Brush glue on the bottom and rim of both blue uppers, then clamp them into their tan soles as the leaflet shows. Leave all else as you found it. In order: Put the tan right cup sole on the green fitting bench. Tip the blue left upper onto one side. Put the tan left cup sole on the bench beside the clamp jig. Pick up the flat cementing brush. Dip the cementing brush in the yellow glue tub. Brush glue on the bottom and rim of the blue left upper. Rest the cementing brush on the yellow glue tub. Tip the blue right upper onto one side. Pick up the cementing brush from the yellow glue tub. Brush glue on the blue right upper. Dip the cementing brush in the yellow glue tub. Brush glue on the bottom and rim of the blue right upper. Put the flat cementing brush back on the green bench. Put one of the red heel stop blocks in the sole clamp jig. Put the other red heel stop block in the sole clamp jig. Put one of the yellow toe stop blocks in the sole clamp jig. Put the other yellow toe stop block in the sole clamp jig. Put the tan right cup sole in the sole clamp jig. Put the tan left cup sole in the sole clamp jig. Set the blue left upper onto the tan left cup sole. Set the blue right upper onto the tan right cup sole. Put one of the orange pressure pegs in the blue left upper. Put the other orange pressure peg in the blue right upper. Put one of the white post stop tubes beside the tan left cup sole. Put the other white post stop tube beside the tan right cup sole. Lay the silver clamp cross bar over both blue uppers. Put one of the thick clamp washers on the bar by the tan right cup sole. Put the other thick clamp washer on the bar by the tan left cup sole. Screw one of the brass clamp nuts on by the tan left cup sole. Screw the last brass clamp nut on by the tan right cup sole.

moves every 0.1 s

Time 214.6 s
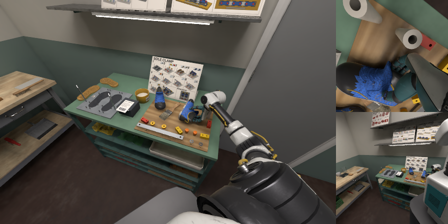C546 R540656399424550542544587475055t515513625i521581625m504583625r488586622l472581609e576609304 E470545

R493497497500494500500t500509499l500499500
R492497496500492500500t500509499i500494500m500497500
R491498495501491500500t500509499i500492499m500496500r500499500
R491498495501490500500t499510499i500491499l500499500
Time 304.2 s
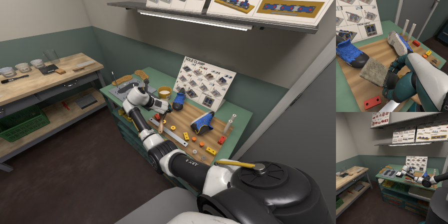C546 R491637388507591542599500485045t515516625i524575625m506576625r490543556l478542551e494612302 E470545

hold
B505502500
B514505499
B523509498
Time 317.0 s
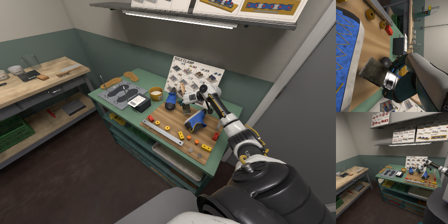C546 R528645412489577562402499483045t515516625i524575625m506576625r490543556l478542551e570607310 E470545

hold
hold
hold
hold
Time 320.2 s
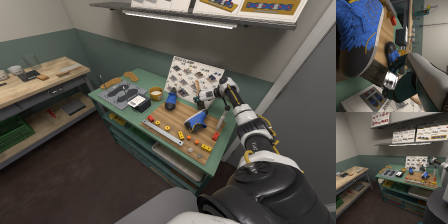C546 R554642418488576564402499483045t515516625i524575625m506576625r490543556l478542551e575596315 E470545

R498484493
R494485492
R492487491
R490489491
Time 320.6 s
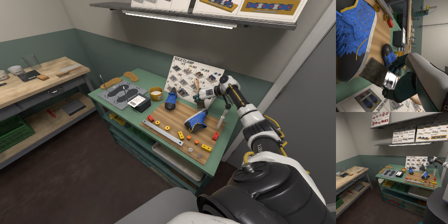C546 R552637415488576564402500483045t515516625i524575625m506576625r490543556l478542551e580595312 E470545

R488492492
R486494496
R482497500
R473506497
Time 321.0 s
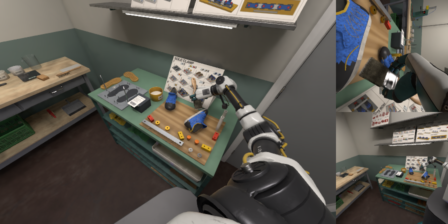C546 R545635415488576564402499483045t515516625i524575625m506576625r490543556l478542551e581596311 E470545

R465514492
R461520486
R464519483
R480513482
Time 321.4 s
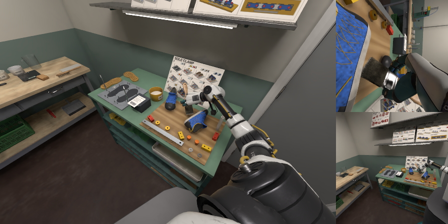C546 R531644409488576564402499483045t515516625i524575625m506576625r490543556l478542551e576605308 E470545

R497505484
R509500490
R514500497
R515500505
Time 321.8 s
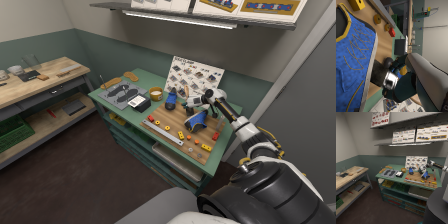C546 R534645407488576564402499483045t516516625i524575625m506576625r490543556l478542551e580604305 E470545

R515501509
R514498509
R515495508
R515491507
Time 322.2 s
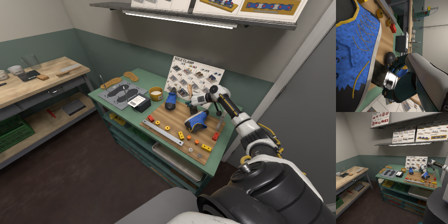C546 R541645411488576564402499482045t516516625i524575625m506576625r490543556l478542551e580602307 E470545

R514488505
R514487504
R514489504
R513493504
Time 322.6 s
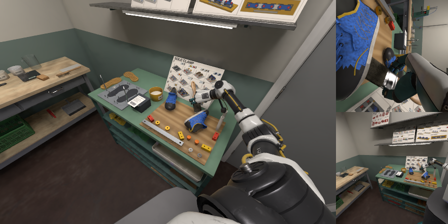C546 R547641413488576564402499482045t516516625i524575625m506576625r490543556l478542551e580598310 E470545

R513495504
R513497505
R510497505
R495496503
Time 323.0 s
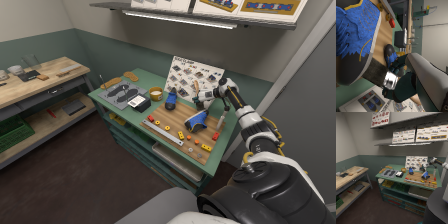C546 R552641416488576564402499483045t516516625i524575625m506576625r490543556l478542551e579596312 E470545

R478493499
R464490487
R459487476
R468487473
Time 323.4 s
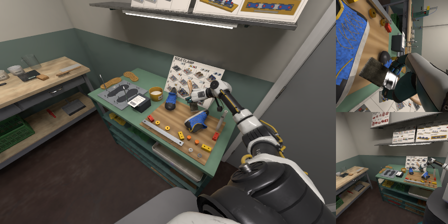C546 R538637410488576564402500483045t516516625i524575625m506576625r490543556l478542551e581599308 E470545

R481490476501500500500
R496494482
R506497488
R513497497
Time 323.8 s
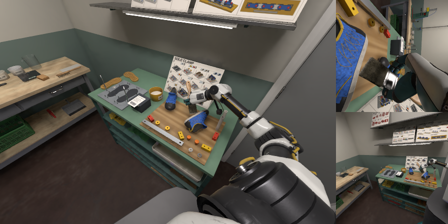C546 R537635404489575565401500483045t516516625i524575625m506576625r490543556l478542551e588596304 E470545

R515497505
R517497509
R516497509
R516497509
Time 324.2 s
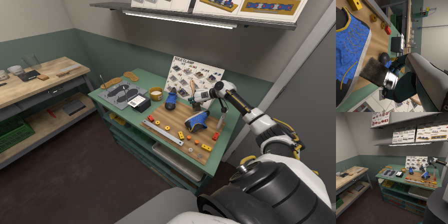C546 R544635408488575565402500483045t516516625i524575625m506576625r490543556l478542551e589593305 E470545

R516498509
R515499507
R514499506
R514500505
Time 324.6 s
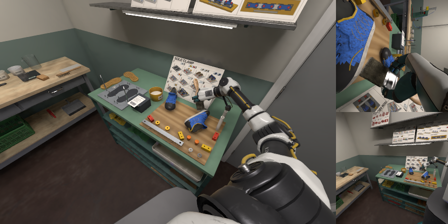C546 R551635412488575565402500483045t516516625i524575625m506576625r490543556l478542551e587593308 E470545

R513501505
R510501506
R506500508
R498494512
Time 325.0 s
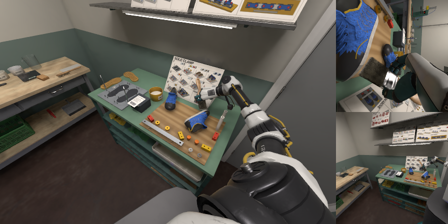C546 R554636415488575565402499482045t516516625i524575625m506576625r490543556l478542551e583593311 E470545

R491488514t501531492i498484497
R491489509
hold
hold
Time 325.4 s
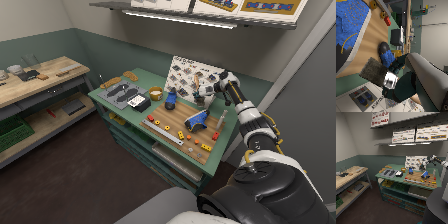C546 R552634419488575565402500482045t515516624i524575625m506576625r490543556l478542551e578594315 E470545

hold
hold
R489502495500501500500
R477508490499502500500
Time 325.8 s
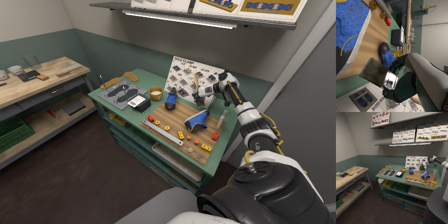C546 R549635418489576565401500483045t515516624i524575625m506576625r490543556l478542551e578595314 E470545

R464515485499503500500
R457517482500503500500
R453519479500504500500
R456518479501504500500
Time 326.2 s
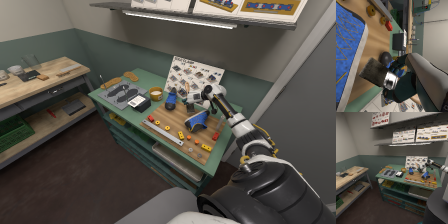C546 R532643411493576564401500489045t515516624i524575625m506576625r490543556l478542551e576604308 E470545

R464514483501504501500
R475509488501503501500
R486504493
hold
